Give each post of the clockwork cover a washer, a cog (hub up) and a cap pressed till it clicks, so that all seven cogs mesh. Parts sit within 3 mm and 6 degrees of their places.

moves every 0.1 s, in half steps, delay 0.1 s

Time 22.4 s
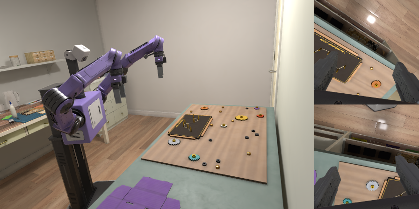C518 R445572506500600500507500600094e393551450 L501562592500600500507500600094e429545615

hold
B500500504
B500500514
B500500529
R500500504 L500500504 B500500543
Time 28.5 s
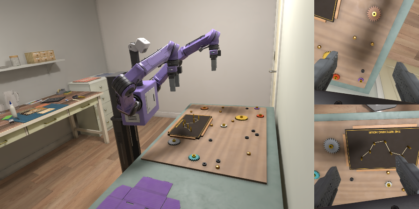C518 R519572535500600500531500595094e454551494 L594562605500600500531500595094e530545645

hold
hold
hold
R500502496500496500500 L502502499500504500460
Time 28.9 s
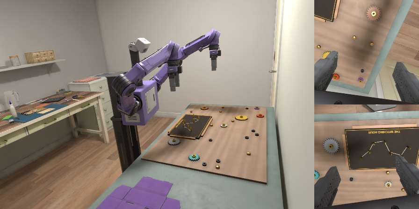C518 R519572535500600500531500595094e454551494 L594562606500600500531500595094e530545645

R507516469500470500500 L514520498498528494460
R513532436500440500460 L530542494498558490464
R520550404500408500460 L548564491500586483500
R523560381500390500461e494574453 L560578489502604478500
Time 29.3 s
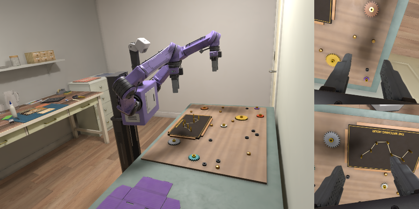C518 R520575530500600500511500599062e454554492 L597566606503600499548500588038e530544646

R524566372500378500500e485568458 L567584490505614474500
R525566369497374499500e480560467 L571586493507620474500
R525566369497372499500e484558472 L573588494510620472500
R524568367497372499500e492558475 L576590491514620471500
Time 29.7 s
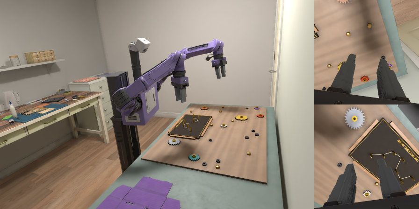C518 R524586509500600501447499585038e453565484 L607580604514599496590489543038e531544651

R526568367498372501500e497560477 L579590488518620469500
R525568365498372501500 L582588484521618468500
R526568367499374498500 L581586482525616466500
R526568367499374498500 L581586481527616465500
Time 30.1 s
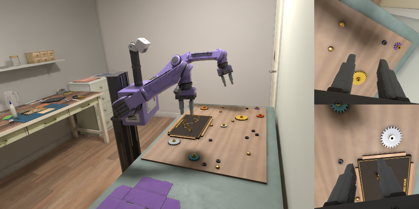C518 R528597488499600501404499529038e452575481 L620594602526596492593472477038e537548655

R526568367499372498500 L579584477532614466500
R526570367497372499500 L578584475535612464500
R525572369497374499500 L578584473539610463500
R525576369497376499500e544554502 L578584473543610461500
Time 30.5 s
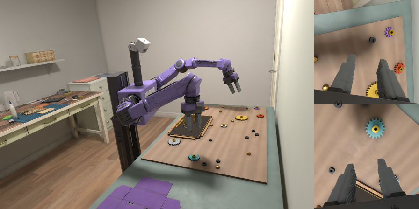C518 R533608466499600501409500459038e456583479 L633608598538592488554468422038e543557655

R524582376499382498500e552556505 L575584472546608460500
R522590388499390498500 L571584472546604460500
R518590415499416498500 L560574474542588464500
R512580444497444499500 L546558481536568471500
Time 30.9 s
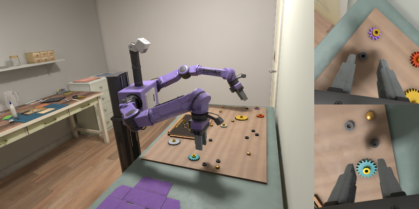C518 R536621446499600501452501412038e464592479 L645622594549586484494486401038e549569651

R506552472497470499500 L528534489522542480500
R504526488 L513516495
hold
hold
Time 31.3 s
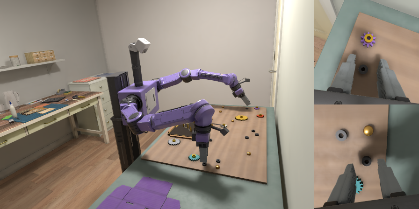C518 R537630441499600500469500405038e466596480 L649627592554583483469500405038e551576649

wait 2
L501502502
L501506502
L501510502
L503512501
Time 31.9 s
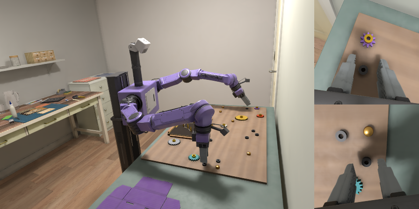C518 R537630441500600500470500405038e466596480 L649628592554582482469500405038e551576649

L501514502
L501514502
L501512502
L501512502
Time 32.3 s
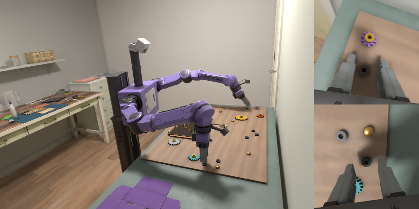C518 R537630441500600500469500405038e466596480 L650630592554582482469500405038e551577649

L500512500
L500512500
L500512500
L500512500
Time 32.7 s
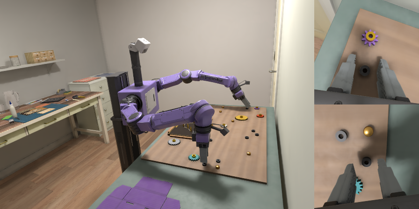C518 R537630441500600500469500405038e466596480 L650632592554582482469500405038e551578649

L500512500
L500510500
L500510500
hold
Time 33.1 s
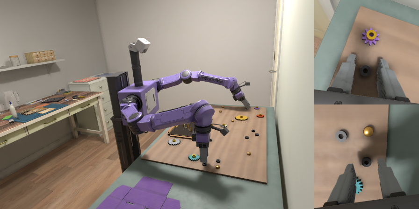C518 R537630441500600500469500405038e466596480 L650634592554582482469500405038e551579649

L498508501
L498506501
L500506500
L500506500
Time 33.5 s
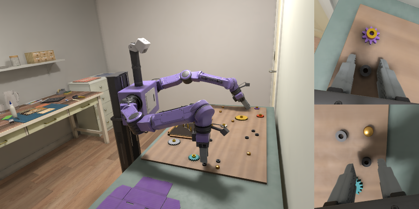C518 R537630441500600500469500405038e466596480 L650635592554582482469500405038e551579649

L500506500
L500508500
L500500500
hold
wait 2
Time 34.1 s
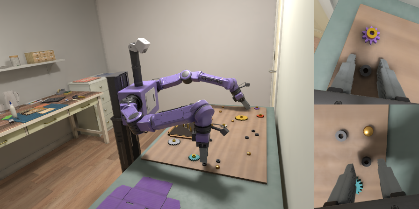C518 R537630441500600500469500405038e466596480 L650635592554582482469500405038e551579649

hold
hold
R500508500 L500500500500502500462
R500516500
R500524500
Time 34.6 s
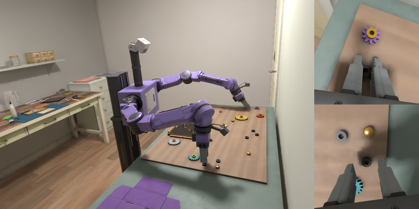C518 R537630441500600500469500405038e466596480 L650635592554582482469500405018e551579649

R500526500
R501526502
R501526502
R501520502
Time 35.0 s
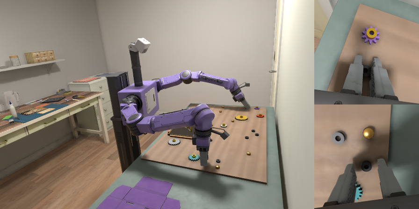C518 R537635441500600500469500405038e466598480 L650635592554582482468500405018e551579649

R500514500
R500508500
hold
hold
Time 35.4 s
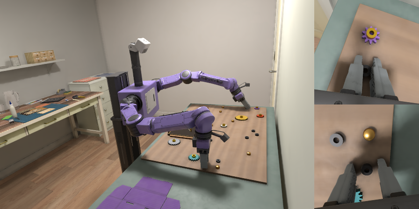C518 R537637441500600500469500405038e465599480 L650635592554582482468500405018e551579649

R500500500500500500462
hold
hold
hold
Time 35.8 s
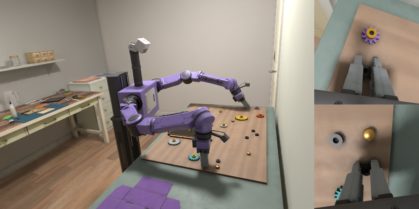C518 R537637441500600500469500405017e465599480 L650635592554582482468500405018e551579649

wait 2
R498466505
R497432514
R495410545
R491412579
R486434611500500500500e455484490
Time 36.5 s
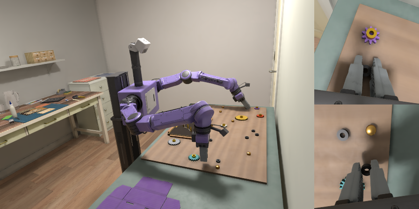C518 R537629443500600500469500405017e465596479 L650635592554582482468500405018e551579649

R484458632e453492491
R484480642
R484492647
R484498649
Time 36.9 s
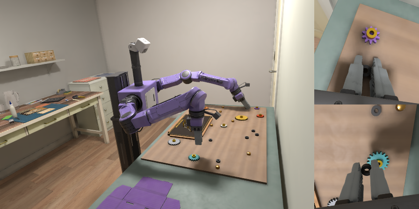C518 R535620463501600499469499405017e457593478 L650635592554582482468500405018e551579649

R483502651
R483502651
R483502651e507492501
R483502651e516496502
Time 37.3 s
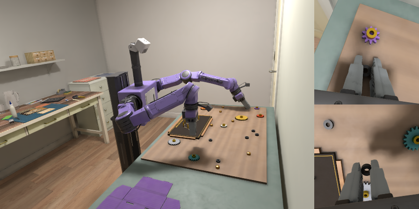C518 R533620486501600499469499405017e454592478 L650635592554582482468500405018e551579649

R484500649
R482500649
R484502649
R482508649
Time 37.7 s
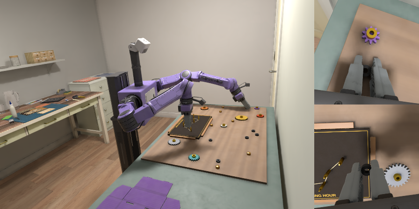C518 R530620510500600499469499405017e457590478 L650635592554582482468500405018e551579649

R485514644e563488518
R486524620e556498516
R491532590
R493526552
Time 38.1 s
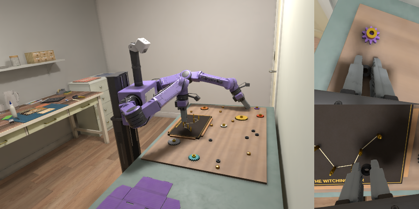C518 R528622533500600499469499405017e466588481 L650635592554582482468500405018e551579649

R497516525
hold
hold
hold
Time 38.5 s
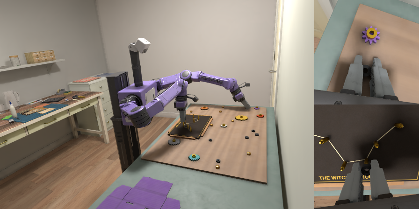C518 R527625539500600500469500405017e470589482 L650635592554582482468500405018e551579649

hold
R500504500
R500510500
R500514500
R500514500
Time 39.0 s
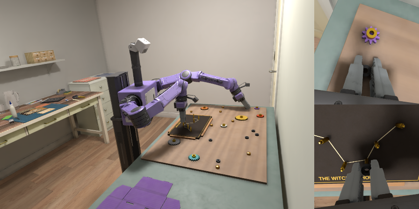C518 R527626539500600500469500405017e470590481 L650635592554582482468500405018e551579649

R500514500
R501514502
R501514502
R500514500
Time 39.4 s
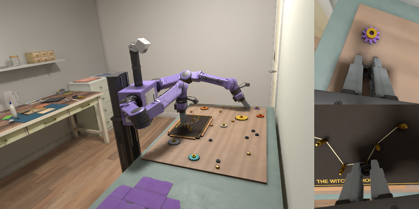C518 R527628539500600500469500405017e469590481 L650635592554582482468500405018e551579649

R500514500
R500514500
R500514500
R500514500
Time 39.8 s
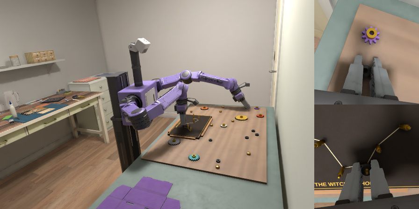C518 R527631540500600500469500405017e469591481 L650635592554582482468500405018e551579649

R500514500
R500514500
R500512500
R500510500500500500510
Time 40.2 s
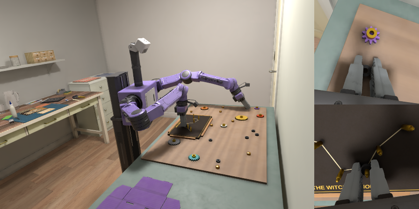C518 R527633540500600500469500405017e469593481 L650635592554582482468500405018e551579649

hold
hold
hold
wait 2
R500468500 L497468499
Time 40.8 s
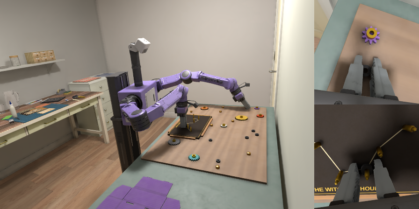C518 R527634540500600500469500405027e469593481 L650635592554582482468500405018e551579649

R504438499e506472504 L488438496
R532422489498500494500e519468510 L461414490
R563428479496500489511e529478512 L431412485503498501500
R596450466495500483500e542490520 L402432477
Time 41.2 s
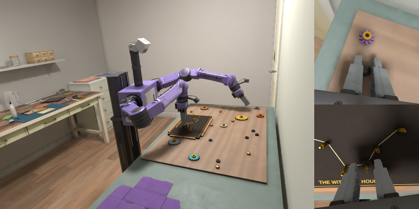C518 R530625539502600499469500405028e470590482 L647626591554582482468500405018e550574650

R617470457494500481500e544504519 L386456473
R628484453494500479500e553516524 L374478471501500502500
R631492451493500477500 L368490471
R632496453492500475500 L366498472
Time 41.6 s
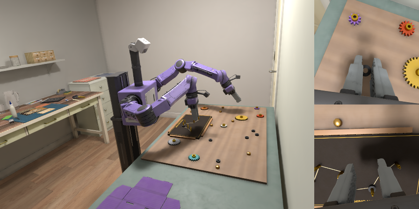C518 R548620532511599497469500405038e477589485 L628618586554582483469501405018e543558655

R634498453492500475500 L364502473
R634498453492500475500e555528534 L365502470
R633498451492500475500e554530537 L365502470
R631498451491500473500e555530540 L365502470
